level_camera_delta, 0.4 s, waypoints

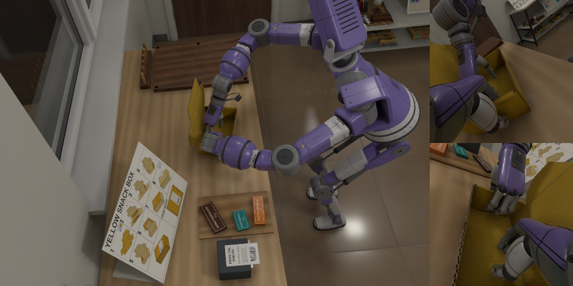R -93 1408 1144, 8 99 11, -61 13 -78, 31, tips 15 25 124, 21 71 125, 4 70 125, -13 70 122. L -87 1396 1015, -1 100 0, -2 0 -100, 7, tips 14 -35 124, 20 -56 125, 4 -58 125, -13 -61 121. Base. Camera 1429, -6 80 60, 100 7 0

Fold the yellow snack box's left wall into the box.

R500501500500500500501t500500501i500501501m499500500r500500500 L499502500501500499519t500509500i499487499m500489500r500491501 B500500500
